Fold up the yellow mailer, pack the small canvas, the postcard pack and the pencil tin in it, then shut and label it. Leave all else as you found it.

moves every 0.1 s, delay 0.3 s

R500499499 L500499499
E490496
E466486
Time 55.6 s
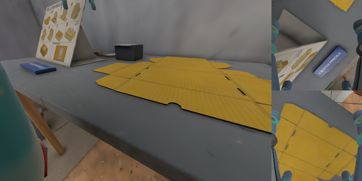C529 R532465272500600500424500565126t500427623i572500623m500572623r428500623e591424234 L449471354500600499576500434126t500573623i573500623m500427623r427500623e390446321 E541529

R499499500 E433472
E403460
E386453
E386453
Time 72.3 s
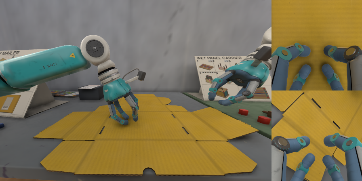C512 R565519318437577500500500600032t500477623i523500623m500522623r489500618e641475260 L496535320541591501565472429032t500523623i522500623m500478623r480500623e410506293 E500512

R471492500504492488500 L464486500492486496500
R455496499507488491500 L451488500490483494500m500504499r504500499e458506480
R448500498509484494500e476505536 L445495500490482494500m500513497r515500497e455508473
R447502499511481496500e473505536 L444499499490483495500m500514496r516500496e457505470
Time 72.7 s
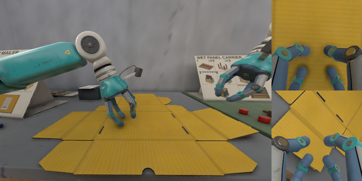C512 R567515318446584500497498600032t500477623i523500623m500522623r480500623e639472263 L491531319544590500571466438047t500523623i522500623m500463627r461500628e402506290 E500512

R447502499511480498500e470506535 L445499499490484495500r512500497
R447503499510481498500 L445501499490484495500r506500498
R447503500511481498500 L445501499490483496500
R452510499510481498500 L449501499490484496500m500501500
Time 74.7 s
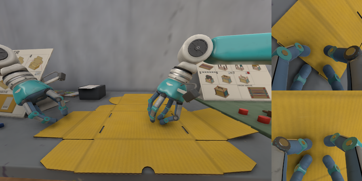C512 R519534319459591501435471570027t500482621i523500623m500522623r481500622e608486293 L438533319559581501581441500034t500523623i522500623m500476623r477500623e368507260 E500512

Rt500487505r490500504 L496509501500500490500
Rt500486505r489500504 L498513501500500492500
Rt500485505 L500512501500500494500
Rt500484505r488500504
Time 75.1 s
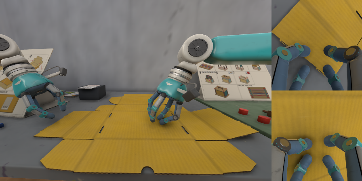C512 R518534319459591501435471570027t500482622i523500623m500522623r481500622e607486293 L437530319558581500581442500034t500523623i522500623m500476624r477500623e368506260 E500512

L500502500
Rt500483505r487500504 Lm500497501
Rt500482505r486500504 Lm500496501
R501510499499501500500 L502502501
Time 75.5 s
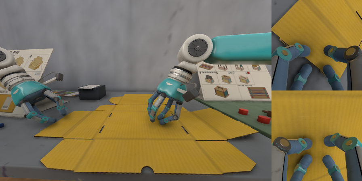C512 R518534319459591501435470570028t500481622i523500623m500522623r480500622e607486293 L437534319564577500577436500030t500523623i522500623m500480622r477500623e368509258 E500512

R501510499499502500500t500481505r485500504 L506501502500501500500m500495502
Rt500481505 L509500502
Rr485500504 L509501501m500494502
Rt500481505r485500504 L507501501
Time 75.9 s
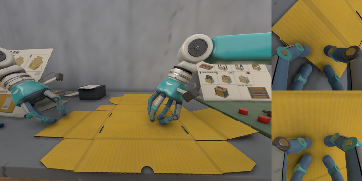C512 R518534319459591501435470570029t500480622i523500623m500522623r480500622e607486293 L437534320564577500577436500030t500523623i522500623m500480622r477500623e368509258 E500512

Rr484500504 L506501501
L505500501
Rr484500504 L505497500
L505494500m500499501
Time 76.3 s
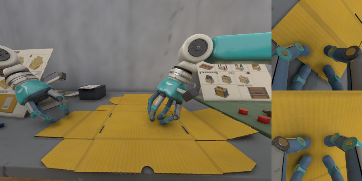C512 R518534319459591502436470571030t500479622i523500623m500522623r479500623e608486293 L439533320563577500577437499033t500523623i522500623m500476623r477500623e369509260 E500512

Rt500481505r483500504 L505491500m500502501
L505488500m500505500
L506485500m500508498
Rr483500504 L509483500m500511497
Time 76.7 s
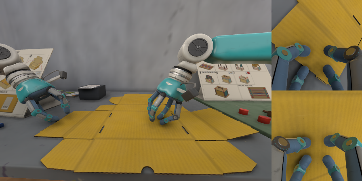C512 R518534319459591501436470571030t500479622i523500623m500522623r479500623e608486293 L440532320564577500577436500039t500523623i522500623m500471625r477500623e369508260 E500512

L514481500m500513496
Rr482500504 L518482500m500517495
L521485500m500520495
R501512498t500483505 L521490500m500521494
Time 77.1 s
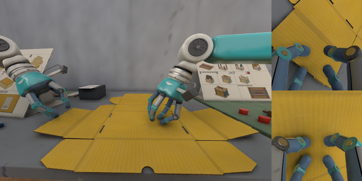C512 R518534319459591502436470571030t500479622i523500623m500522623r478500623e608486293 L441526320563577500577437500044t500523623i522500623m500466626r477500623e369506262 E500512

L519496500m500521495
Rr485500504 L509499500m500512497
Rt500484505 L491497500m500503501
R502507499498502500500 L481493500500500501500m500494503
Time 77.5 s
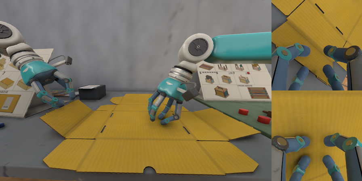C512 R519534319459591502436470571032t500477622i523500623m500522623r476500623e608486293 L447519320563578500578437499032t500523623i522500623m500478621r477500623e372503267 E500512

R505496502496507502500t500485505 L484490501500500506500m500490504
R514487508493513504500r486500504e514493493 L500489503501502511500m500490503
R529485518491518506500t500492502r491500502 L523491507503505512500m500493502
R540487527489521507500t500507498r504500499 L539495512505509510500
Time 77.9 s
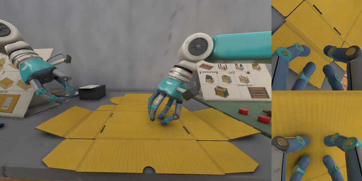C512 R519533319459591501437471572032t500477623i523500623m500522623r476500624e608486293 L445518320563578500578437499022t500523623i522500623m500488620r477500623e370502266 E500512

R544495531487522507500t500513496r512500497 L544499518508513506500
R545499531487521507500t500512496r513500496 L545501521509516503500
R545500531488521507500 L545502522509516502500
R542501529489520506500 L546502522509516502500
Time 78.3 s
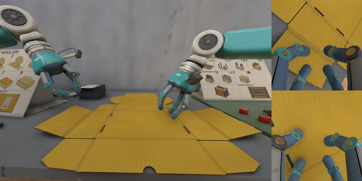C512 R532528328452587500463479590041t500468626i523500623m500522623r466500626e618484286 L454515324549587499586451488032t500523623i522500623m500478623r477500623e382496281 E500512

R534503523490516505500 L545502522509517502500
R523506516493512505500r501500500 L544503522509517501500e545497520
R512512507497506506500 L545504522510517501500e546496517
R504513502500501506500 L540511519509516502500e542497512
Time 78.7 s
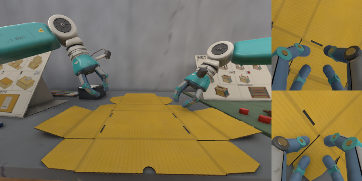C512 R549528340444583500491493599032t500477623i523500623m500522623r476500623e622486282 L472516333546589499582457464032t500523623i522500623m500478623r477500623e396495291 E500512

R500508500500500504500 L527525513507513503500
L515534508506509502500
Rr497500501 L507532504504506502500
Rr496500501 L503525501502504501500
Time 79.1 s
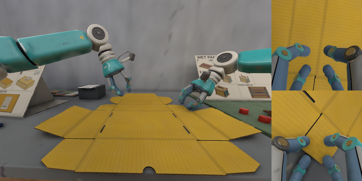C512 R555533345437577501501499600032t500477623i523500623m500522623r479500623e623490281 L491519343543590499571465438032t500523623i522500623m500478623r477500623e416493298 E500512

L501519500
Rr495500502 L500515499
R499502498r495500502 L500511499
Rr495500502 Lm500497502
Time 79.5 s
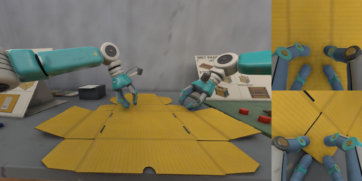C512 R555533345436577502502500600032t500477623i523500623m500522623r480500622e623490281 L495533346540592500564472429032t500523623i522500623m500478623r477500623e421498298 E500512

Rr494500502 Lm500496503r495500503
R499502499 Lm500495503r494500503
R498502499r493500502 Lm500494504r493500504
R496501498 Lm500493504r492500504
R494501498r492500502 L501509499r491500504
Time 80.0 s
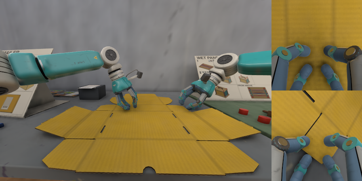C512 R555533345436577502502499600032t500477623i523500623m500522623r480500623e623491281 L495535346541591501564472428029t500523623i522500623m500481621r481500621e421499298 E500512

R493502499 Lm500492505r490500505
R492502499 Lm500491505r489500505
R493502499 Lm500490505
R494501499 Lm500489505r488500505
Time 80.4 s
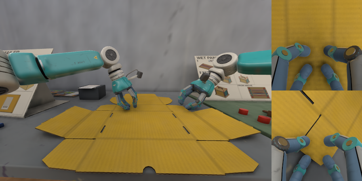C512 R554533345436577502502499600032t500477623i523500623m500522623r477500623e623490281 L495535346540591501564472428029t500523623i522500623m500481621r481500621e421499298 E500512

R494499499r498500501 Lr487500505
R494495499r499500501 Lm500488505r486500505
R494492499r501500501 Lm500487505r485500505
R494488499r505500500e500493501 Lm500486505r484500505
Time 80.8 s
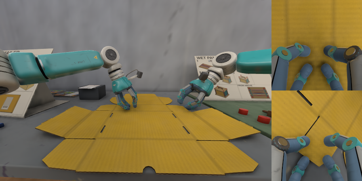C512 R554532345436577502502499600032t500477623i523500623m500522623r473500624e623490282 L495535346540592501564472428029t500523623i522500623m500481622r481500622e421499298 E500512

R493484499r508500498e499491503 Lm500485505r483500505
R489482499r511500497e498492503 Lm500484505
R485482500r514500497e496493504 Lr482500505
R480482500r517500496 Lm500483505r481500505
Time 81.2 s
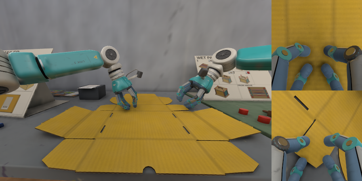C512 R552528345436577502502499600032t500477623i523500623m500522623r467500626e623488282 L495534346540592501564472428029t500523623i522500623m500481622r481500622e421499298 E500512

R475484500r520500495 Lm500482505r480500505
R470489499r523500494 Lm500482505r480500505
R468495499r518500495 Lm500482505
R470498500r506500500 Lr480500505
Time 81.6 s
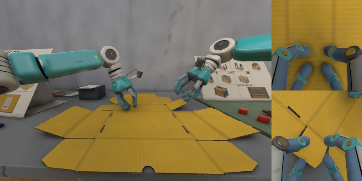C512 R548520345437578502502499600032t500477623i523500623m500522623r467500625e621484284 L495534347540592501564472428030t500523623i522500623m500480623r480500622e421499299 E500512

R470499500r498500502 Lm500481505
R470502500r494500504 Lr479500505
R470507500r491500504 Lm500480505
R472512501r490500505 Lr478500505
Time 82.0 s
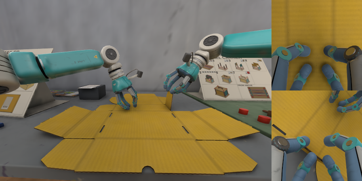C512 R534517345436577501502500600032t500477623i523500623m500522623r491500618e614483289 L495534346540591501564472428030t500523623i522500623m500479623r479500622e421498298 E500512

R476517501r489500504e486506507 Lm500479504
R481520501r489500503
R486521501r491500502 Lr477500505
R491519500500500502500 Lm500479504
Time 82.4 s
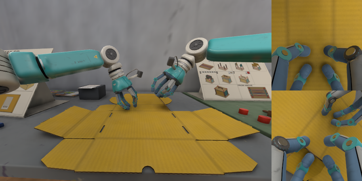C512 R523521345436577501501500600032t500477623i523500623m500522623r484500622e609485293 L495534346540591501564472428031t500523623i522500623m500479623r479500622e421498298 E500512

R497512500500500505500r495500501 Lm500479504r477500505
R500505500501500507500r497500501
R500504501 L500512498m500479504r477500505
R499498501
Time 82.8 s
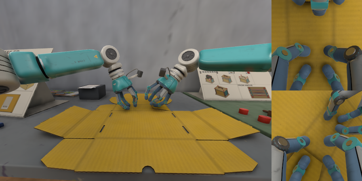C512 R518529345433574501501500600032t500477623i523500623m500522623r477500623e605491294 L495534346541591501564472428032t500523623i522500623m500478623r478500622e421498299 E500512

R499486500499500498500 Lr476500505
R500473500502497496500 Lm500480505
R502465501508491494500
R502466501511486493500r502500500
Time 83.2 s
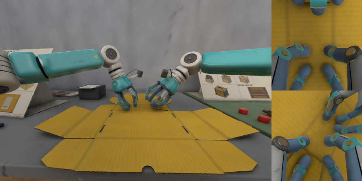C512 R518529345431572502502499600032t500477623i523500623m500522623r476500624e606492293 L495534346541591501564472428033t500523623i522500623m500477623r478500623e421498299 E500512

R501469501512484493500r503500499
R501481501512484493500r504500499e494480504 L498508498498498500500
R500504501511484492500e492492504 L495498498496494499500
R499524500510483491500 L486490499493488497500r477500504
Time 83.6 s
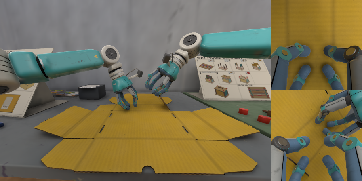C512 R519515345438578501486488598032t500477623i523500623m500522623r474500624e604483295 L495534346541591501564472428033t500523623i522500623m500477623r478500623e421498299 E500512

R497537499512479489500 L471487501489482495500m500486502
R497539499513477488500 L459487501487478493500m500494501r501500500
R498533499510482490500 L453492500486477493500m500510498r517500497
R499525499506490494500 L452498500486477493500m500516496r520500496
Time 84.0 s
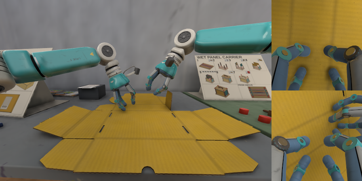C512 R519519345448586500459475588032t500477623i523500623m500522623r477500624e600480296 L491531346543590499571466439047t500523623i522500623m500463627r459500628e419498298 E500512

R500520499503496498500 L453500500487478493500m500515496r515500496
R500515499 L458501500488481494500m500509497
Rr499500500 L467504500490485494500m500505499
Rt500497502 L478509501493490494500
